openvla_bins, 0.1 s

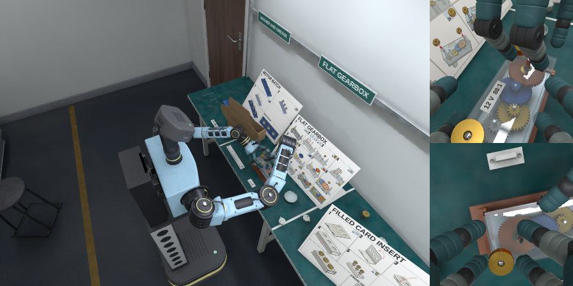R 307 147 1374, -17 67 73, -24 -74 63, 26, tips 19 -21 131, 19 21 131, -19 21 131, -19 -21 131. L 275 100 1432, 68 73 4, -63 61 -47, 75, tips 19 45 131, 19 -46 131, -19 -41 132, -19 39 132. Base. Camera 1259, -4 -64 -76

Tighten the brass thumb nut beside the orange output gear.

129 129 128 128 119 116 60 128 128 128 128 128 128 128 128 128 128 128 128 128 128 128 128 128 128 171 128 128 128 128 128 128 128 128 128 128 128 128 128 128 128
